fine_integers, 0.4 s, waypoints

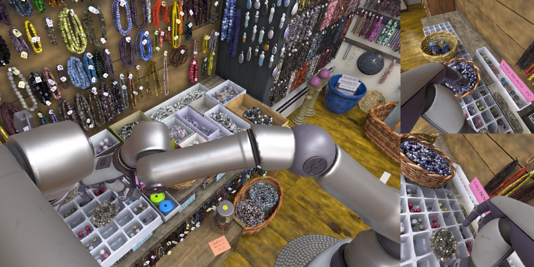R 594 230 105, 9 2 -100, 74 67 8, 37, tips 16 11 137, 26 92 139, 5 36 98, -11 31 88. L 558 339 256, 42 -36 -83, -12 -93 34, 106, tips 17 12 136, 28 -115 137, 5 -116 138, -18 -116 134. Camera 186 335 725, 47 -51 -72, -70 -71 5
59437,22953,10483,12395,28060,799,3718,1639,1051,13704,2620,9203,13856,550,3634,9819,-1090,3083,8848,55838,33890,25558,27002,-567,6346,10560,1654,1209,13575,2840,-11489,13726,550,-11560,13783,-1765,-11605,13377

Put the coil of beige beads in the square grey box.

59053,24479,7292,12454,28205,-12,4005,1647,824,13688,2683,9364,13853,550,3625,9819,-1101,3117,8784,55840,33899,25552,27002,-572,6337,10560,1653,1207,13575,2840,-11489,13726,550,-11557,13784,-1765,-11606,13377
